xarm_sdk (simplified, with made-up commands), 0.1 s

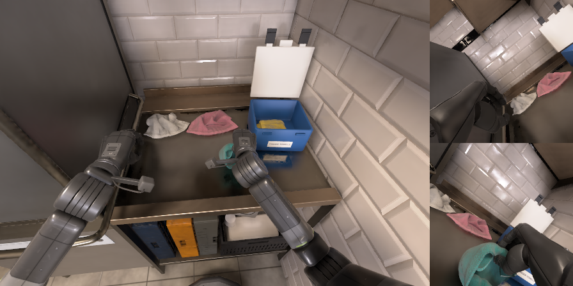R 537 -134 974, 52 -7 -85, 84 -11 53, 4, tips 16 33 124, 21 54 126, 1 52 127, -13 48 122, -28 49 109. L 462 179 1072, 61 -5 -79, -78 7 -62, 18, tips 15 -30 124, 21 -63 125, 4 -64 125, -12 -64 122, -28 -66 109. Base. Head -6 46. Camera 71 -7 1476, 69 -7 -72, -10 -100 0
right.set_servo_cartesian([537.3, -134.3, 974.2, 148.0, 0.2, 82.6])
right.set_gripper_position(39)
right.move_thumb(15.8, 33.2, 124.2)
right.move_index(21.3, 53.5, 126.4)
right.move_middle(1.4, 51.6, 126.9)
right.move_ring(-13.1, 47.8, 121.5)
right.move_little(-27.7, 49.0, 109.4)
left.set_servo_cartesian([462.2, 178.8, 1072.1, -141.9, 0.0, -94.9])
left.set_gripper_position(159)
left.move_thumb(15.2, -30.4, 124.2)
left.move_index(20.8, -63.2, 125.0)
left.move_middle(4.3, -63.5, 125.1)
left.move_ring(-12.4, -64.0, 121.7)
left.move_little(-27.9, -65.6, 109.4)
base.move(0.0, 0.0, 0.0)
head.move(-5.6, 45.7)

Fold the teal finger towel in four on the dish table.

right.set_servo_cartesian([542.2, -135.2, 992.2, 149.5, 0.3, 82.6])
right.set_gripper_position(0)
right.move_thumb(20.2, 71.1, 106.2)
right.move_index(18.8, 30.1, 115.3)
right.move_middle(5.4, 36.6, 119.9)
right.move_ring(-13.0, 47.2, 121.2)
right.move_little(-27.7, 48.7, 109.4)
left.set_servo_cartesian([462.2, 178.8, 1072.1, -141.9, -0.1, -95.0])
left.set_gripper_position(157)
left.move_thumb(15.1, -30.2, 123.8)
left.move_index(20.9, -63.2, 125.0)
left.move_middle(4.3, -63.3, 125.0)
left.move_ring(-12.6, -64.3, 121.9)
left.move_little(-27.8, -65.7, 109.4)
base.move(0.0, -0.3, 0.0)
head.move(-5.6, 45.8)
